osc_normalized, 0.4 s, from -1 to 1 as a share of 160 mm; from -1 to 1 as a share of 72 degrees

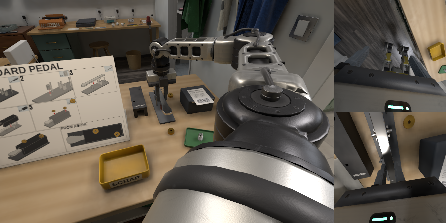R 373 -550 67, 0 0 -100, -71 -71 0, 21. L 367 168 315, 0 0 -100, 0 -100 0, 110. Base. Head -61 40. Camera 82 -75 452, 37 -67 -64, -87 -49 0

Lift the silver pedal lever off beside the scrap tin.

[-0.113, 0.222, 0.371, 0.003, 0.001, 0.046, 0.81, 0.000, 0.000, 0.000, 0.000, 0.000, 0.000, -1.00, 0.000, 0.000, 0.000, 0.000, 0.000]
